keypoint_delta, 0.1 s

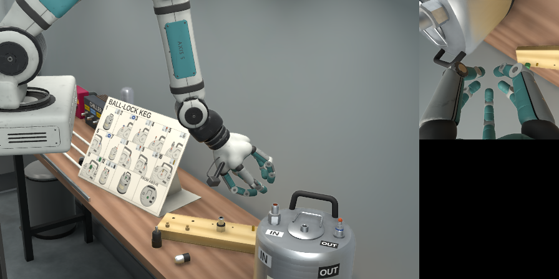R 132 587 1231, 66 75 11, -8 -7 99, 36, tips 0 -26 146, 25 -8 146, 15 21 146, -15 21 147, -24 -8 147. Base. Camera 859, 1 36 93, 100 -2 0

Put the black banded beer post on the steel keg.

R488523534490510508486504516t500500500i500500500m500500500r500500500l500500500
